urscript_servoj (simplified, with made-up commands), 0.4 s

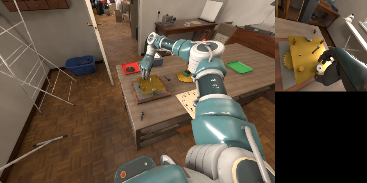R joints 99 39 -113 52 -42 100 60, 571 -263 930, -1 0 -100, -65 76 1, 37, tips 14 21 124, 24 72 126, 6 74 125, -10 41 62, -22 40 56. Torso joints 639. Base. Head -20 50. Camera 127 -31 1356, 60 -22 -77, -34 -94 0
servoj([1.7199, 0.6843, -1.9660, 0.9051, -0.7369, 1.7504, 1.0390])
rq_move(156)
set_thumb([0.014, 0.021, 0.124])
set_index([0.024, 0.072, 0.126])
set_middle([0.006, 0.074, 0.125])
set_ring([-0.010, 0.041, 0.062])
set_little([-0.022, 0.040, 0.056])
set_torso([0.639])
set_base([0.000, 0.000, 0.0000])
set_head([-0.3479, 0.8737])

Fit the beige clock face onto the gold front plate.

servoj([1.7368, 0.6870, -1.9624, 0.9099, -0.7366, 1.7654, 1.0482])
rq_move(162)
set_thumb([0.015, 0.021, 0.125])
set_index([0.025, 0.072, 0.126])
set_middle([0.006, 0.072, 0.125])
set_ring([-0.010, 0.041, 0.064])
set_little([-0.022, 0.040, 0.058])
set_base([0.000, 0.000, 0.0007])
